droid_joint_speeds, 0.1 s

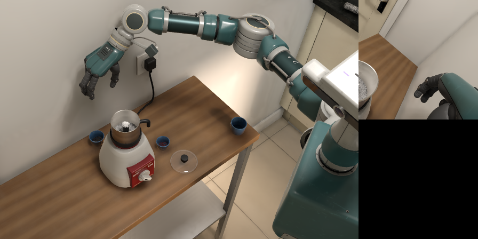R joints 84 38 -79 66 112 -61 -48, 677 -116 1115, 8 9 -99, 38 92 12, 60, tips 15 10 124, 23 85 125, 6 84 125, -10 40 66, -22 39 60. Torso joints 796. Base. Camera 151 585 2074, 23 -58 -78, -89 -45 6

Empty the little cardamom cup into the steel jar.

[-0.49, -0.12, 0.11, -0.18, -0.09, 0.37, -0.32, 0.38, 0.000, 0.000, 0.000, 0.000, 0.000, 0.000, 0.000, 0.000, 0.000, 0.000, 0.000, 0.000, 0.000, 0.000, 0.000, 0.000, 0.000, 0.000, 0.00]
